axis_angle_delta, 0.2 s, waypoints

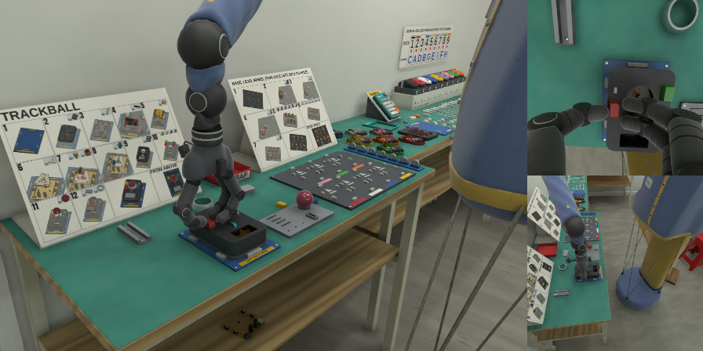R 609 68 48, 0 0 -100, -32 -95 0, 18, tips 0 -21 159, 15 19 160, -15 19 160. Camera 165 733 483, 40 -83 -38, -90 -44 3

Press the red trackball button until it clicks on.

position: -0.1 -0.4 0.8; rotation: -0.26 -0.18 -0.95 0.1; gripper: 1.8; thumb: 0.0 0.0 0.0; index: 0.0 0.0 0.0; middle: 0.0 0.0 0.0
